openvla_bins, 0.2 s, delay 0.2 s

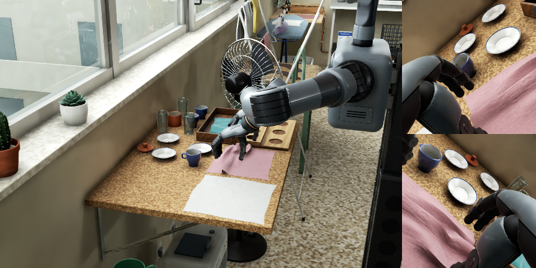R 164 7 1853, -6 93 37, -97 -14 19, 63, tips 17 7 123, 27 86 125, 6 87 125, -16 87 121. L 103 71 1705, -6 90 43, 94 19 -27, 62, tips 17 -7 124, 27 -86 125, 6 -86 125, -16 -87 121. Base. Camera 794, 0 -92 -39

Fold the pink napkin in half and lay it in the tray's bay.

128 129 129 130 125 131 178 128 125 128 128 131 128 128 130 128 128 131 128 130 130 128 130 127 130 178 128 131 128 128 124 127 128 125 128 128 125 128 128 128 128
